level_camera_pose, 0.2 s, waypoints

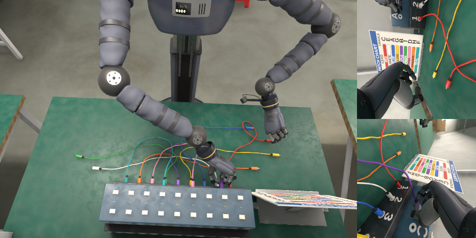R 170 836 191, -2 74 -67, 100 0 -3, 1, tips 18 35 106, 19 59 107, 7 45 62, -10 44 56, -22 42 51. L 433 854 399, 66 72 -21, 30 0 95, 10, tips 18 -29 106, 18 -64 107, 6 -43 74, -10 -40 66, -22 -39 60. Base. Camera 1760, 2 87 49, 100 -2 0
R543709298498574433600500497001t500500500i500500500m500500500r500500500l500500500 L608713350566572479530500595010t500500500i500500500m500500500r500500500l500500500 B500500500

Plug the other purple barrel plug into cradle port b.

R542709297498574433600500496000t502521487i504480486m500500499 L608713350566572479530500595009t501500500
